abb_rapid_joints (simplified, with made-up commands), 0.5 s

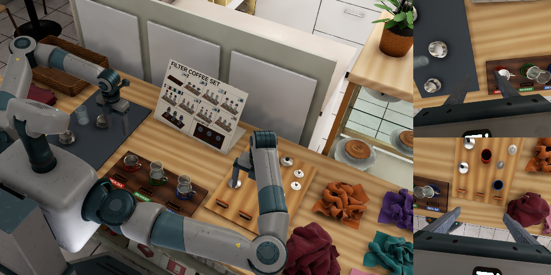R joints 106 86 -88 116 -81 105 -148, 429 -522 237, 0 0 -100, 0 -100 0, 128. L joints 104 34 -102 120 98 -81 84, 503 121 161, 0 -1 -100, 0 -100 1, 71. Torso joints 650. Base. Camera -382 -718 1381, 61 29 -73, 46 -89 3
T_ROB_R: MoveAbsJ [105.8,85.5,-88.2,116.1,-80.9,105.1,-148.1], v10, fine, tool0;
T_ROB_R: g_MoveTo 128.0;
T_ROB_L: MoveAbsJ [103.9,34.1,-101.6,120.1,98.3,-80.5,84.4], v10, fine, tool0;
T_ROB_L: g_MoveTo 71.5;
Set_torso [649.9];
Set_base [0.0,0.0,0.0];

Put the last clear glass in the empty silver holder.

T_ROB_R: MoveAbsJ [106.0,85.5,-88.1,116.0,-80.8,105.4,-148.2], v10, fine, tool0;
T_ROB_L: MoveAbsJ [104.0,49.0,-103.6,117.2,96.8,-83.0,67.0], v300, fine, tool0;
Set_torso [648.1];
Set_base [-0.1,0.0,0.0];
